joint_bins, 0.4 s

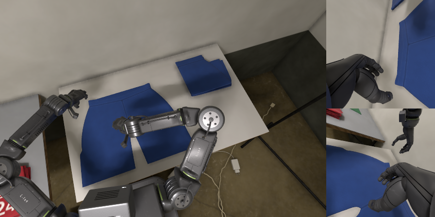R joints 129 41 -116 131 83 -47 56, 413 -47 173, -2 1 -100, 77 64 -1, 46, tips 13 10 104, 18 68 106, 3 69 105, -10 70 102, -23 71 92. L joints 113 35 -112 86 94 -47 4, 629 118 172, 16 15 -98, -70 71 0, 46, tips 12 -10 104, 18 -68 106, 3 -69 105, -10 -70 102, -23 -71 92. Torso joints 619. Base. Camera 94 -148 1080, 38 -13 -92, -30 -95 1

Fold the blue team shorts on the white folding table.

112 91 135 123 111 145 138 146 128 128 128 128 128 128 128 128 128 128 128 128 128 128 128 108 125 138 106 147 135 65 147 128 128 128 128 128 128 128 128 128 128 128 128 128 128 128 127 128 128 128
